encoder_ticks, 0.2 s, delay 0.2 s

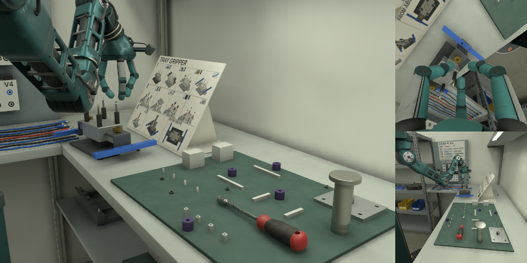R joints -9 47 96 -23 -107 -158, 598 41 190, 1 0 -100, -89 46 0, 32, tips 0 -24 152, 21 12 153, -21 12 153. Torso joints 665. Base. Camera -393 -400 361, 94 21 -26, 22 -98 0
1944,2584,3139,1782,829,254,32,0,-24,152,21,12,153,-21,12,153,665,0,0,2048

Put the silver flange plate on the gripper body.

2075,2519,3256,1802,784,206,32,0,-24,152,21,12,153,-21,12,153,665,0,0,2048
